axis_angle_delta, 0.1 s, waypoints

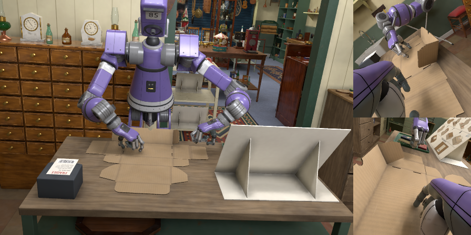R 476 -68 13, -26 8 -96, 31 95 0, 43, tips 16 7 119, 15 87 120, 6 43 74, -10 40 66. L 476 242 43, 1 -15 -99, -9 98 -15, 25, tips 16 -20 106, 16 -74 108, 6 -44 75, -10 -40 66. Base. Camera 1776 22 630, -94 7 -33, 5 100 7

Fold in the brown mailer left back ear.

right position: -0.2 -0.1 -0.8; rotation: -0.36 0.82 -0.45 0.5; gripper: 2.8; thumb: -0.4 0.2 -0.1; index: 0.0 -0.5 0.0; middle: 0.0 0.0 -0.1; ring: 0.0 -0.1 0.0
left position: 0.2 1.3 -3.0; rotation: 0.99 0.07 0.09 0.5; gripper: 2.5; thumb: 0.0 0.0 -0.1; index: 0.0 0.0 0.0; middle: 0.1 0.0 0.0; ring: 0.1 0.0 0.0
base: 0.0 0.0 0.0
